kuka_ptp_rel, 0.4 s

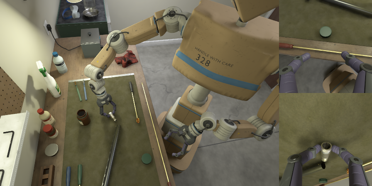R joints 58 48 -80 52 -60 14 -74, 420 -405 17, 10 36 -93, -96 27 1, 22, tips 0 -18 147, 0 20 147. L joints 25 8 -47 99 -40 -68 148, 416 -2 102, 50 -36 -79, -58 -81 0, 72, tips 0 45 146, 0 -44 146. Torso joints 690. Camera 744 -20 918, -51 -29 -81, -55 83 5

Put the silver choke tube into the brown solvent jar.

R: GRIP(2.8)
R: SET_thumb({thumb_x 0.0, thumb_y 24.5, thumb_z -14.6})
R: SET_index({index_x 0.0, index_y -35.9, index_z -22.5})
L: GRIP(72.3)
